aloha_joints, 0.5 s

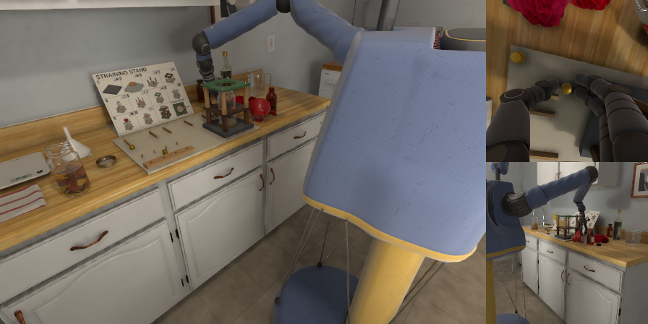R joints 120 26 -130 95 -75 23 -25, 803 -251 949, -8 -19 -98, -99 9 6, 28, tips 0 -26 177, 15 23 178, -15 25 179. Torso joints 622. Base. Camera -36 776 1426, 48 -71 -52, -84 -54 -2
[2.091, 0.456, -2.274, 1.660, -1.301, 0.399, -0.432, 0.18, 0.000, -0.026, 0.177, 0.015, 0.023, 0.178, -0.015, 0.025, 0.179, 0.622, 0.000, 0.000, 0.000]

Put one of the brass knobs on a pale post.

[2.105, 0.456, -2.268, 1.658, -1.315, 0.411, -0.439, 0.19, 0.000, -0.027, 0.177, 0.015, 0.024, 0.178, -0.015, 0.025, 0.179, 0.622, 0.000, 0.000, 0.000]
